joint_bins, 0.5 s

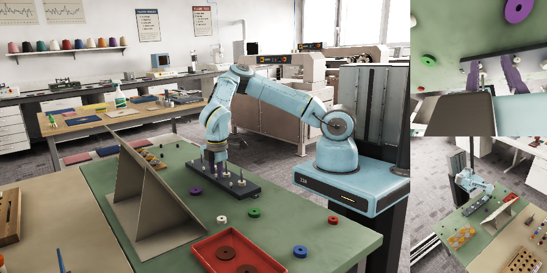R joints -120 -64 -100 110 -93 87 19, 527 -108 85, 0 -1 -100, 0 -100 1, 36. Torso joints 524. Base. Camera 995 616 481, -49 -82 -29, -85 53 -8

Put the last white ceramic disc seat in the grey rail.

72 113 116 100 118 130 155 129 128 128 128 128
